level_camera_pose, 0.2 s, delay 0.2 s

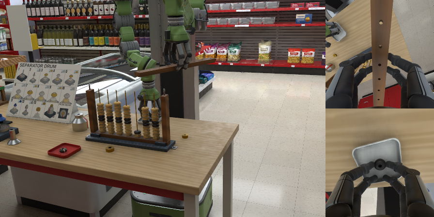R -80 552 1595, 3 100 4, -87 0 49, 24, tips 18 -19 147, 18 21 146, -18 14 145, -18 -13 145. L 44 252 1298, 0 100 0, 59 0 -81, 27, tips 18 22 146, 18 -22 146, -18 -22 146, -18 22 146. Base. Camera 1372, -1 31 95, 100 5 0
R480638649503600504413500549024t500500500i500500500m500500500r500500500 L511563574500600500559500419027t500500500i500500500m500500500r500500500 B500500500

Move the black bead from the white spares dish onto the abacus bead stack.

R480636649503600504413501549009t500506498i500492498m500497500r500502500 L511563575500600500559500419013t500477490i501533484m499531486r501469486
